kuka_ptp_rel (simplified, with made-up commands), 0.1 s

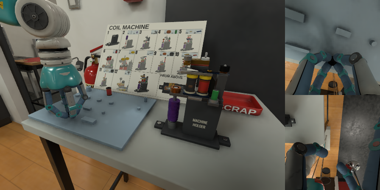R joints 117 73 -96 112 -61 84 11, 403 -251 252, 0 0 -100, -69 -73 0, 27, tips 0 -20 111, 94 0 110, 0 20 111, -94 0 110. L joints 71 80 -83 125 -95 71 35, 362 320 31, 0 -1 -100, 89 -45 0, 10, tips 0 12 122, 12 0 122, 0 -12 122, -12 0 122. Torso joints 465. Base. Head 22 24. Camera 162 35 212, 85 34 -41, 37 -93 0

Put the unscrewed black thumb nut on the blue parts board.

R: GRIP(26.6)
L: PTP_REL {A1 -0.01, A2 -0.05, A3 0.00, A4 -0.09, A5 -0.01, A6 -0.01, A7 -0.04}
L: GRIP(0.0)
L: SET_index({index_x 1.0, index_y 0.5, index_z 0.5})
L: SET_ring({ring_x -0.5, ring_y 0.5, ring_z 1.2})
